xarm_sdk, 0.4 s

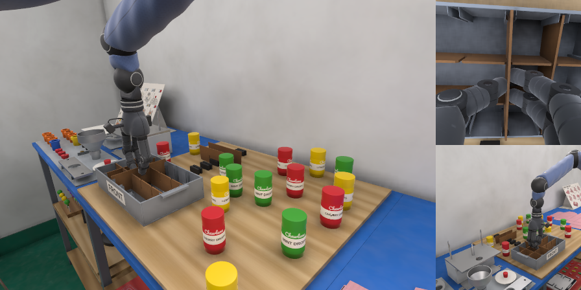R 546 120 83, -1 6 -100, -16 98 6, 0, tips 0 -11 176, 15 8 178, -15 9 178. Base. Camera 373 -635 388, 49 81 -32, 85 -53 -5
arm.set_servo_cartesian([546.3, 120.2, 83.3, 176.4, -0.2, -170.6])
arm.set_gripper_position(0)
arm.move_thumb(0.0, -11.2, 176.2)
arm.move_index(15.2, 8.4, 178.1)
arm.move_middle(-15.2, 9.0, 177.8)
base.move(0.0, 0.0, 0.0)

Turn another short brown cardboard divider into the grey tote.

arm.set_servo_cartesian([545.7, 120.2, 72.3, 176.4, -0.1, -170.6])
arm.set_gripper_position(3)
arm.move_thumb(0.0, 2.6, 169.1)
arm.move_index(15.2, -4.1, 172.6)
arm.move_middle(-15.2, -2.8, 172.9)
base.move(0.0, 0.1, 0.0)
